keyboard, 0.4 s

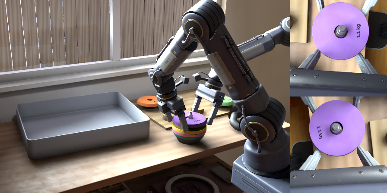R 229 545 1278, -30 94 -18, -48 1 88, 91. L 130 548 1223, 31 94 17, 50 0 -87, 90. Base. Camera 629, 1 34 94, 100 -2 0

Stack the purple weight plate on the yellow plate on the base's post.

R> f7 x1 L> f7 x2
